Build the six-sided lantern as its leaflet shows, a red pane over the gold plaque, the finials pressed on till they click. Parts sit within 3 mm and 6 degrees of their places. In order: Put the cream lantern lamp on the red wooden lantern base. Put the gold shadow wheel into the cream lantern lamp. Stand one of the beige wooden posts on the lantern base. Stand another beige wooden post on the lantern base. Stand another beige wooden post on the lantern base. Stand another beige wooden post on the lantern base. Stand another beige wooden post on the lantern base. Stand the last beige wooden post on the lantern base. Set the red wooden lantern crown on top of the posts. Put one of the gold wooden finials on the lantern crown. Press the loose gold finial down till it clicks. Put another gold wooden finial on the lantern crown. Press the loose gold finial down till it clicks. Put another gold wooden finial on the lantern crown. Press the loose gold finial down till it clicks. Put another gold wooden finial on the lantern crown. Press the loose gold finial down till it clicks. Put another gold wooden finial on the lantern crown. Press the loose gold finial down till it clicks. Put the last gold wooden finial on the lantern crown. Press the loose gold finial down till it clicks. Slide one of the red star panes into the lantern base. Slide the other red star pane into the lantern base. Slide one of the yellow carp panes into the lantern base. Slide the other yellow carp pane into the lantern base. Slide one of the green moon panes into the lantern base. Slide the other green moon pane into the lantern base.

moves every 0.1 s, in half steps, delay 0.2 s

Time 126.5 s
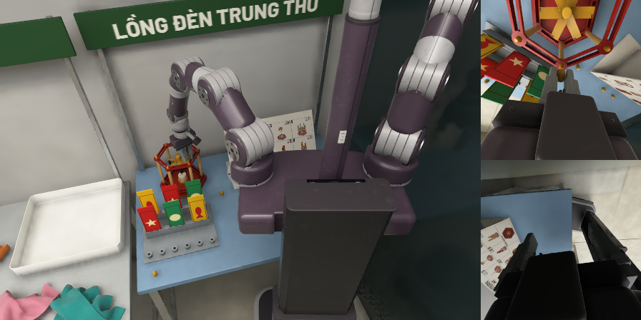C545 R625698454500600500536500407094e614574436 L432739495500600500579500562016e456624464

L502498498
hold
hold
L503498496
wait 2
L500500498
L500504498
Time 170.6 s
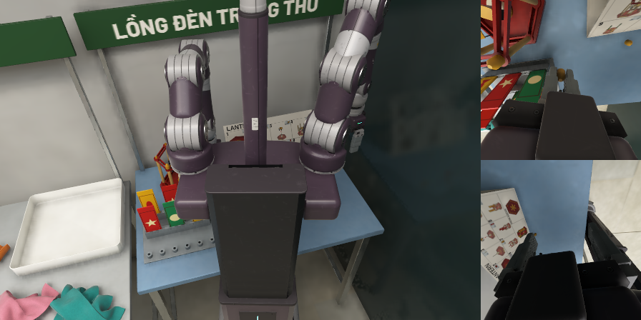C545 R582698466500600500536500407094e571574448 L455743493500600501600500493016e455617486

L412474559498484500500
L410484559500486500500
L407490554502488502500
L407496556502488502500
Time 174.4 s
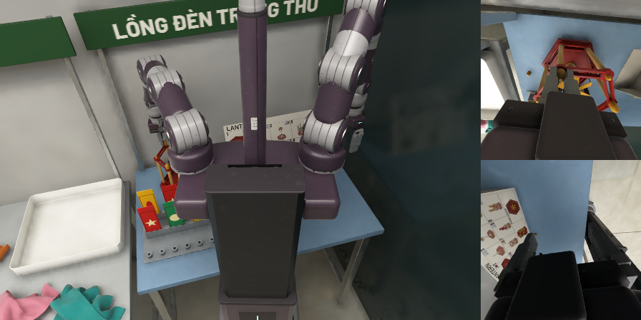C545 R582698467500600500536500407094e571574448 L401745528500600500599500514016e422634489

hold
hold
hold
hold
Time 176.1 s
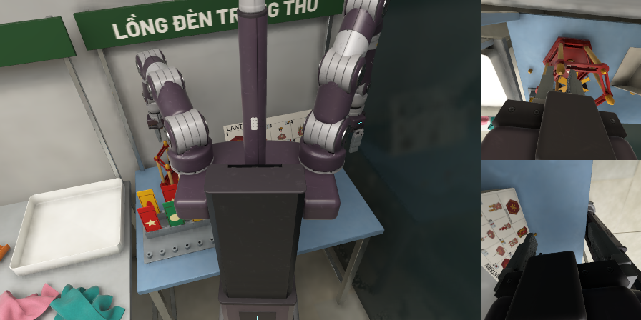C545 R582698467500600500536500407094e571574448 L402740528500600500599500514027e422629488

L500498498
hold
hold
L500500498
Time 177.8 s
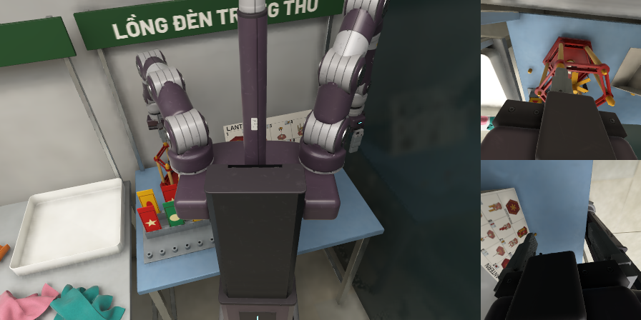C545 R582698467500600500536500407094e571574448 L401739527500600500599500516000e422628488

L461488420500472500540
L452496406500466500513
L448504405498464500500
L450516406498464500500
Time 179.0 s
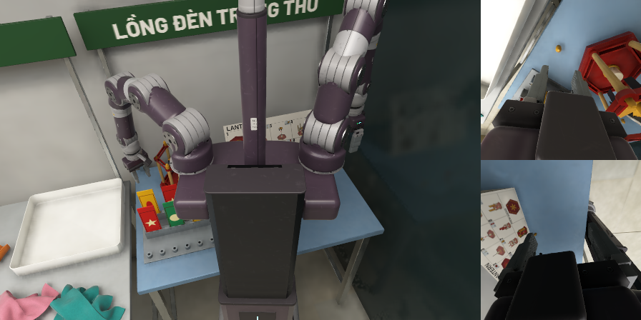C545 R582698467500600500536500407094e571574448 L380767488501600500572500569044e400645471

L494576501502492502500
L496554501502494502500
L498534500502496500500
L500514500
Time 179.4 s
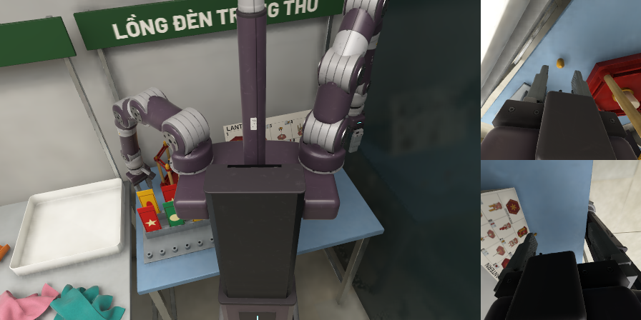C545 R582698467500600500536500407094e571574448 L378783488501600499567500574044e400660470

hold
hold
hold
L500500498
L500504498
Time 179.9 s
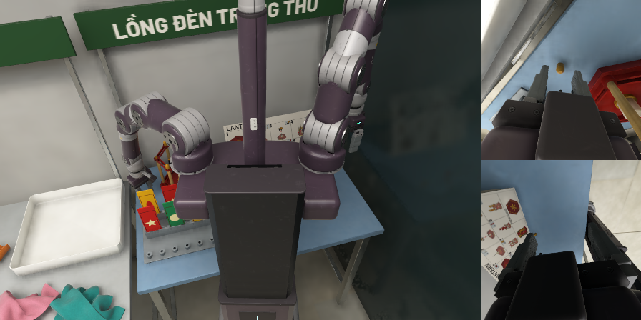C545 R582698467500600500536500407094e571574448 L378786488500600500566500575044e401665469

L502506498
L502508498
L502510498
L502510498500500502500
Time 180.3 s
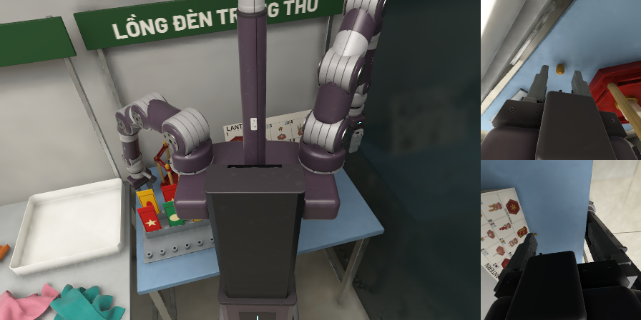C545 R582698467500600500536500407094e571574448 L378787488500600500566500575044e401667468

L503508496
L503508496
L500508498
L502508498
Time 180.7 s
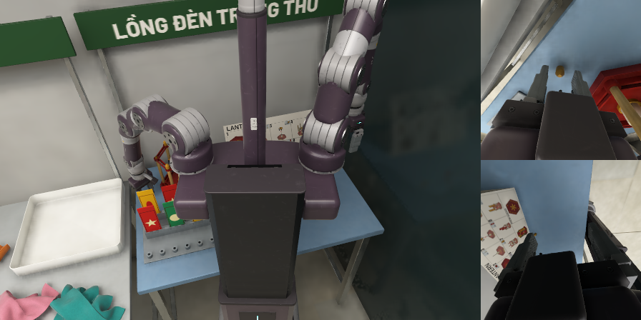C545 R582698467500600500536500407094e571574448 L378790488500600500566500575044e402670468

L503510496
L500508498
L500508498
L502508498
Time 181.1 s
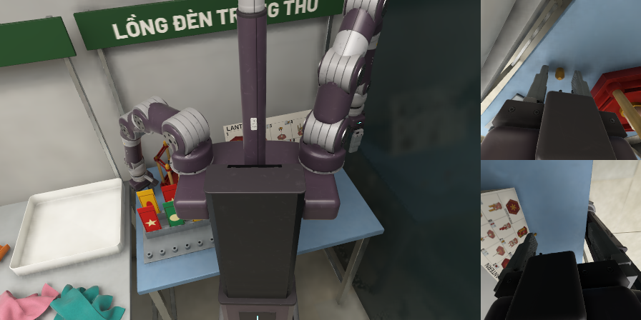C545 R582698467500600500536500407094e571574448 L378792488500600500566500575044e402672468

L502504498
hold
hold
L501498496500500500460
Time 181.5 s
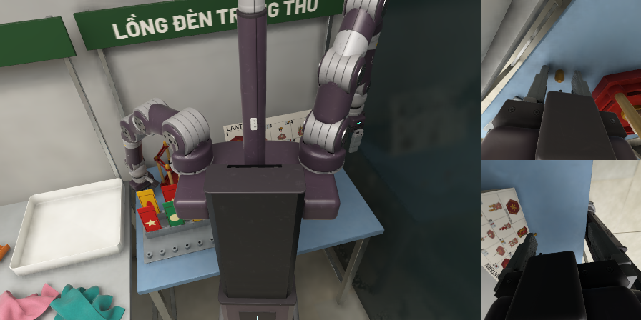C545 R582698467500600500536500407094e571574448 L378794488500600500566500575044e403674467

L501498496500500500460
L502498498500500500460
L502498498500500500484
hold
L500498498
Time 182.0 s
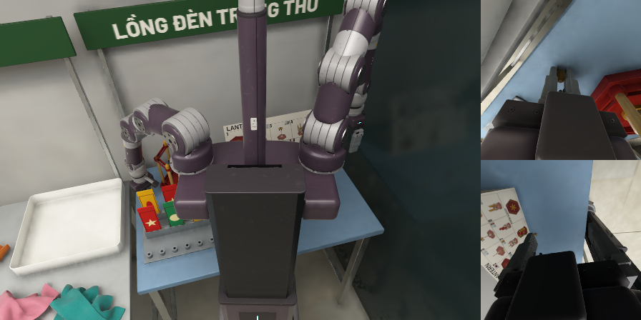C545 R582698467500600500536500407094e571574448 L378794488500600500566500575016e403674467

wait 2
L500482498
L500462498
L498436498
L498414500500502500500
L498398502500504498500
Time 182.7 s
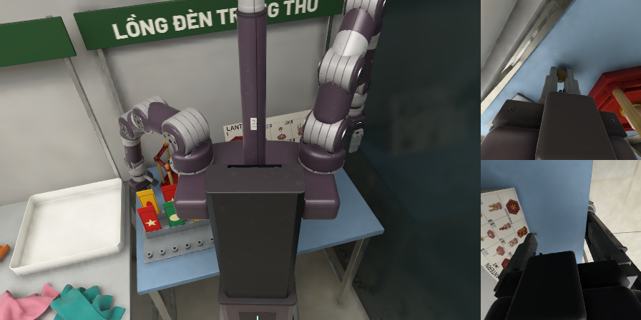C545 R582698467500600500536500407094e571574448 L378788488499600500566500575016e401665469

L500394502498506498500
L503394505498506498500
L511396508498508498500
L517398516498512498500
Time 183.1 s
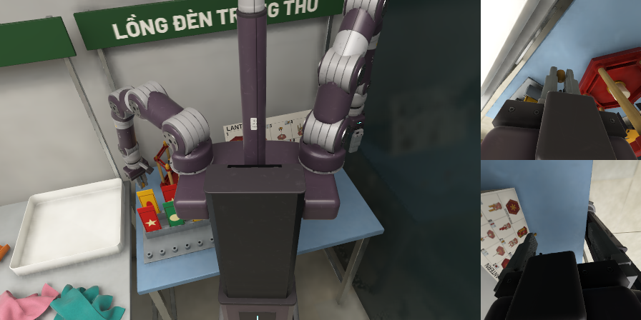C545 R582698467500600500536500407094e571574448 L377770489499600501569500573016e399648470

L526402524498516500500
L541418539500520500500
L555440550500526498500
L556464553498528498500
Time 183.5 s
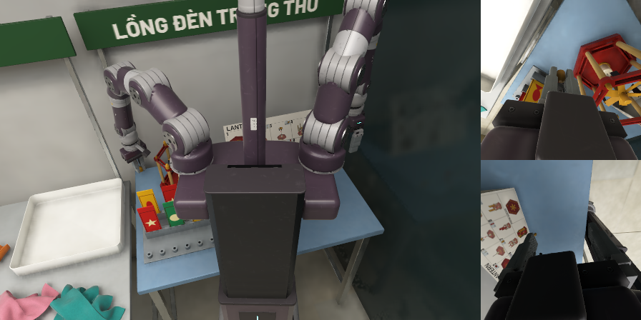C545 R582698467500600500536500407094e571574448 L382746493499600500576501565016e406624472

L551482549498524498500
L537492538500516498500
L524496521502510498500
L511498506
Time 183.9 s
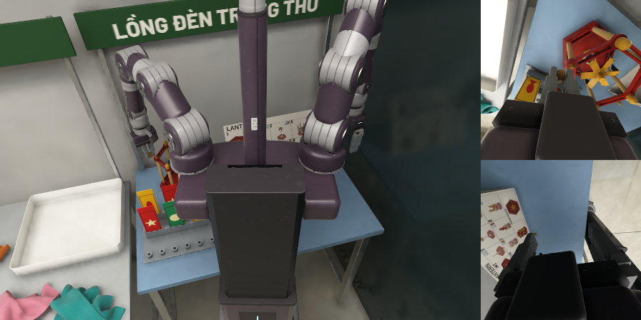C545 R582698467500600500536500407094e571574448 L393739505500600499586501550016e414620478

L504498499
hold
hold
hold
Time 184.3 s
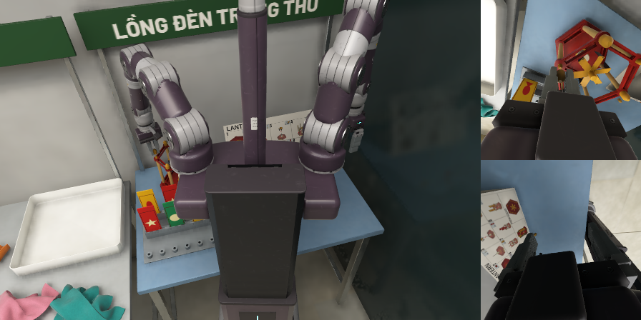C545 R582698467500600500536500407094e571574448 L395739506500600501588500548016e415620479

L500502500
L500506500
L500508498
L501510496
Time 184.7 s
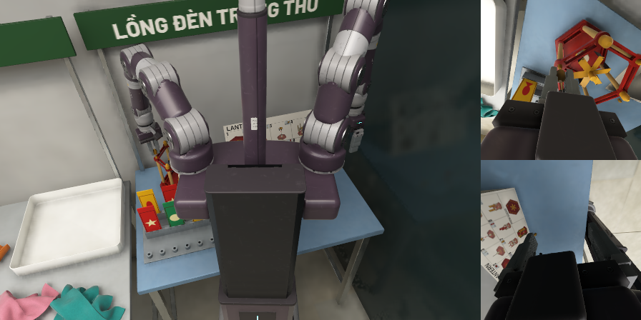C545 R582698467500600500536500407094e571574448 L395740507500600500588500548016e415621479

L500510498
L500508498
L500508498
L500510498
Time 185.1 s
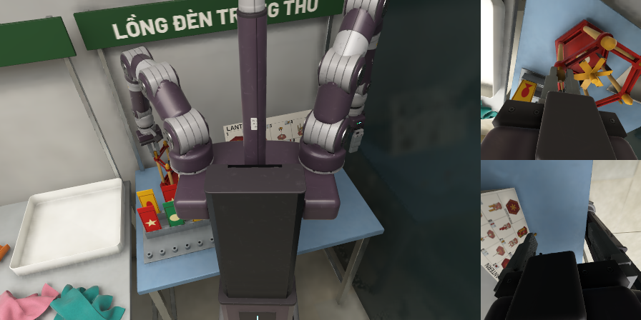C545 R582698467500600500536500407094e571574448 L395742507500600500588500548016e414623480

L500508498
L500508498
L500508498
L500508498
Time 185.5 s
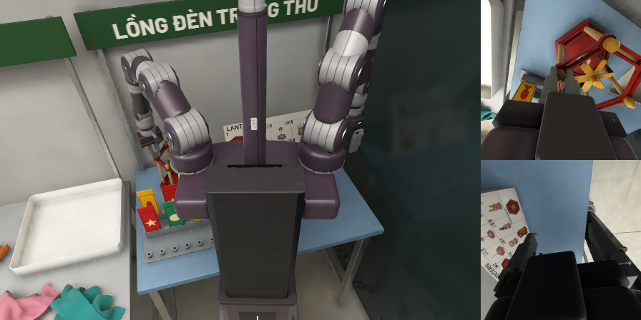C545 R582698467500600500536500407094e571574448 L395745506500600500588500548016e414625480

L500508498
L500498498
L503498496
hold
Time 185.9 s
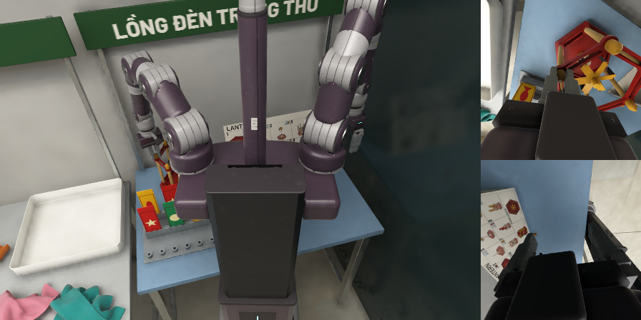C545 R582698466500600500536500407094e571574448 L395746507500600500588500548016e414626480

hold
hold
hold
L500498498500500500511
hold
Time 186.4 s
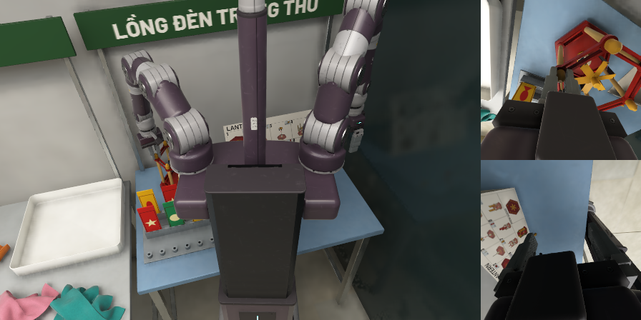C545 R582698467500600500536500407094e571574448 L395746507500600500588500548016e414626480

hold
L500488498
L503476496
L503470496
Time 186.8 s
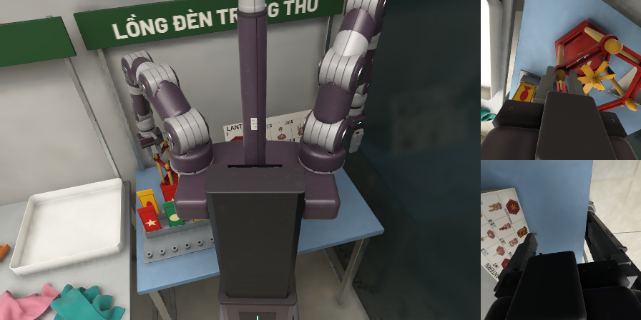C545 R582698467500600500536500407094e571574448 L395746507500600500588500548027e414626480

L500472498
L500482498
hold
hold
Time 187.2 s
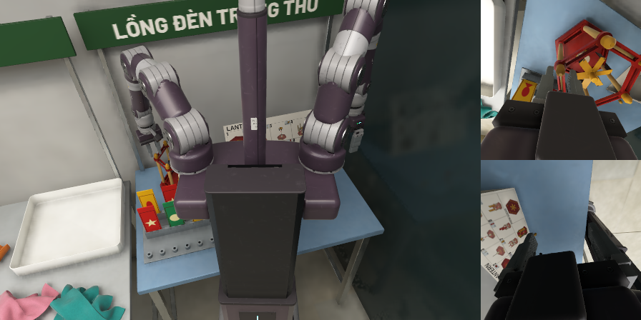C545 R582698467500600500536500407094e571574448 L395740506500600501588500548027e415621479

L500498498500500500473
hold
hold
hold
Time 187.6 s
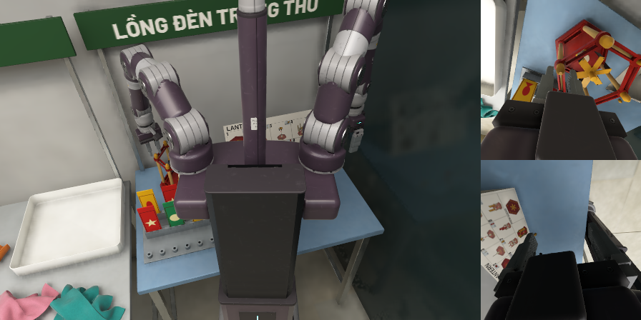C545 R582698467500600500536500407094e571574448 L395740506500600500588500548000e415621479

L502500498
L500508498
L500514498
L500514498
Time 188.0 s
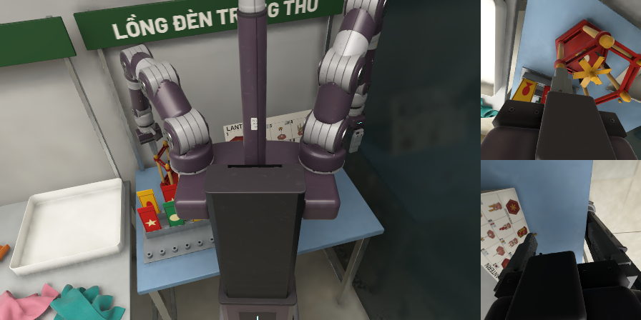C545 R582698467500600500536500407094e571574448 L395740506500600500588500548000e415621479

L503518496
L501518496
hold
hold
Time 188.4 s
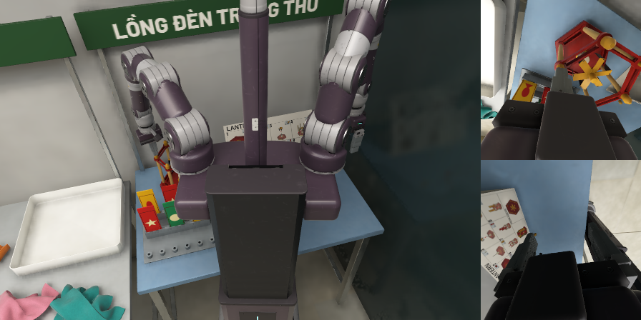C545 R583698466500600500536501407094e571574448 L395741507500600501588500548000e414623479

L503504496
L503490495
L509480496
L522472490500500500540
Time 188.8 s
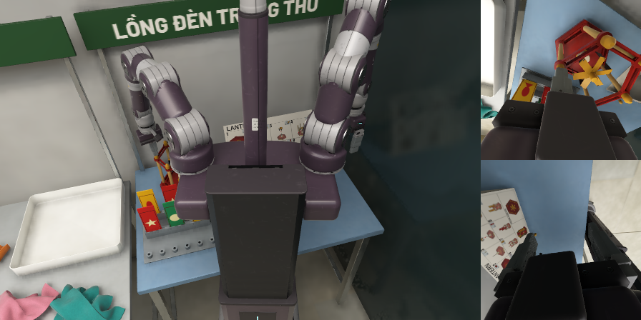C545 R582698466500600500536500407094e571574448 L395741506500600500588500548000e415622479

L553474480500500500540
L579478472500498500540
L595484467500498500510
L601488466498500500500
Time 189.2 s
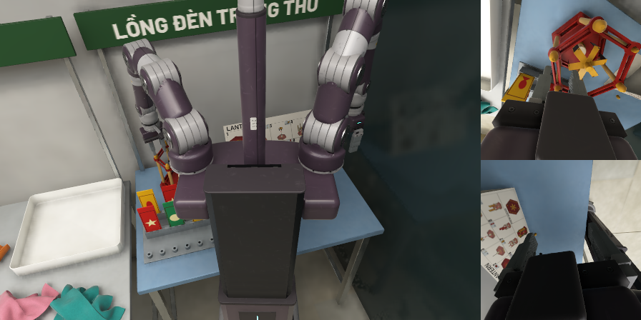C545 R582698466500600500536500407094e571574448 L405736503500600501588500548043e421614479

L601494468498504500500
L601498468500506500500
L602504470500508498500
L603512475500510498500
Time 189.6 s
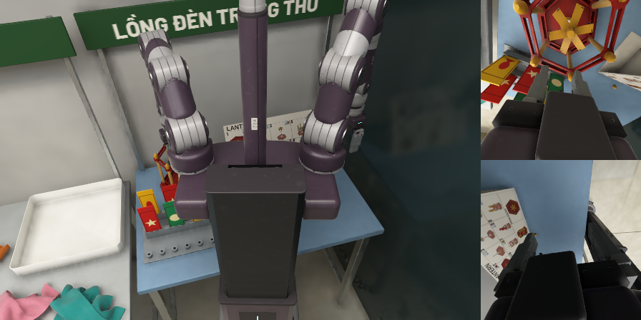C545 R582698467500600500536500407094e571574448 L427734497499600500588501547044e434609480

Re500500502 L602522480500512500500e580520510
Re504500503 L599532486498512500500e583532503
Re501500504 L593546495498512500500e582546501
Re502498502 L587556504500512500500e577558502
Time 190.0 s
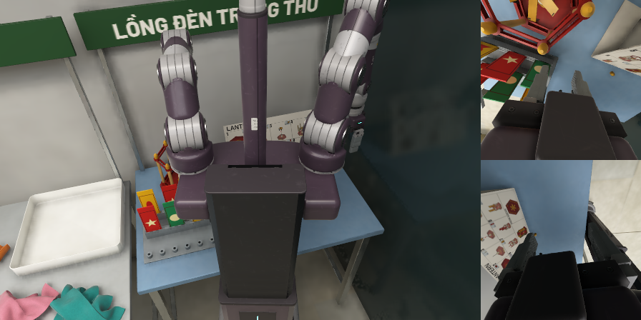C545 R582698467500600500536500407094e571574448 L450739493500600500592500539044e451613483

Re502500502 L582562509500510500500e574564499
Re502500502 L581562515502508500500e571566494
Re502498500 L585558516502508500500e571562490
Re502498500 L587554514502510500500e572560486
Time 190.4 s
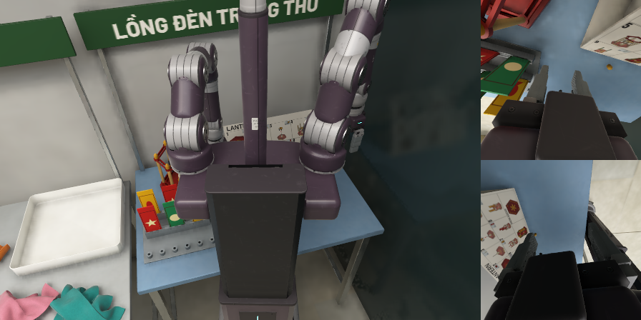C545 R582698467500600500536500407094e571574449 L469753494500600500595500532044e467626485

Re498504498 L591548513502510500500
L596542510502508500500
L601538507500508498500
L599540506500506498500
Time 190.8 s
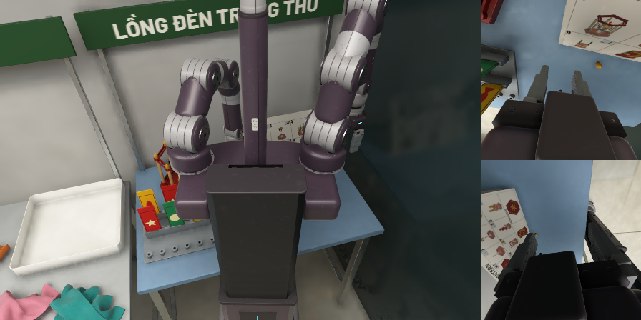C545 R582698467500600500536500407094e571574449 L486763497499600500596501527044e479636483

L591550505500500498500
L579558504500496498500
L556564504503492496500
L535562501503490496500
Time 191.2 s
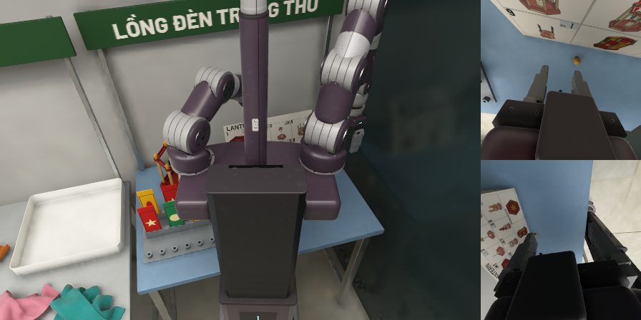C545 R582698467500600500536500407094e571574448 L507773498498600499597502525044e494647479

L516546499500492498500
L504528499500494498500
L500514500
hold
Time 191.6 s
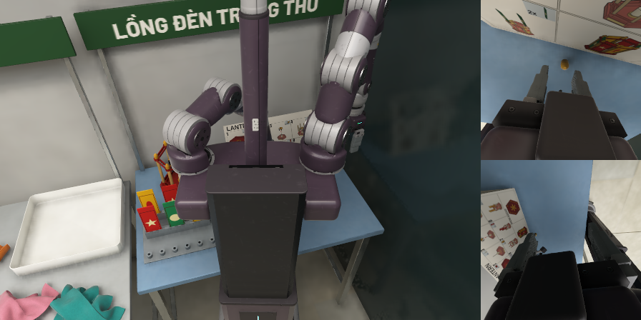C545 R582698467500600500536500407094e571574448 L513785498499600499595501531044e498663477

hold
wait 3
L496500499
hold
L496498499
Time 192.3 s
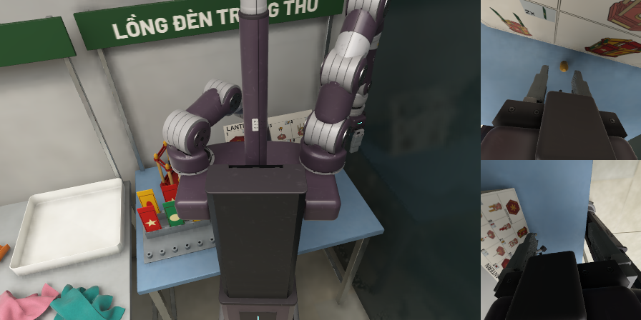C545 R582698467500600500536500407094e571574448 L513786498500600500595500531044e498664477

hold
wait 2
L502502500
L504504501
L504504501
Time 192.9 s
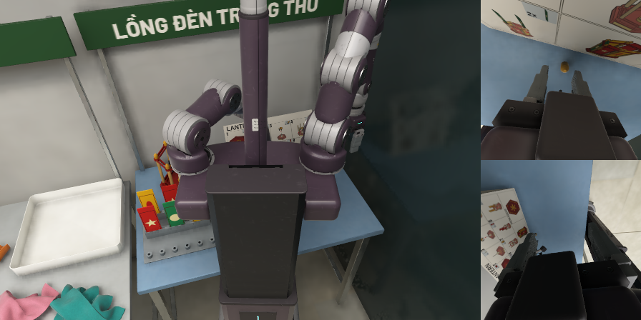C545 R582698467500600500536500407094e571574448 L513786499500600500595500532044e498664477

L505504503
L504506503
L502508500
L502508500
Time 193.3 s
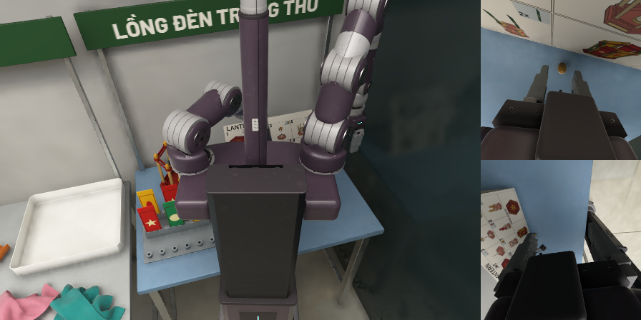C545 R582698467500600500536500407094e571574448 L514787499500600500595500531044e498666476

L498508498
L498508498
L498508500
L498508498
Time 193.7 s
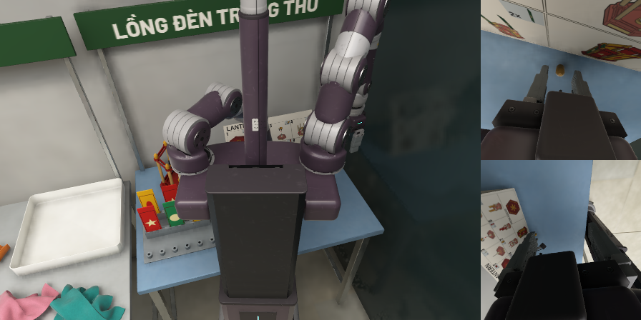C545 R582698467500600500536500407094e571574448 L515789499500600500595500531044e498668476

L498508500
L498508500
L498508498
L498508498
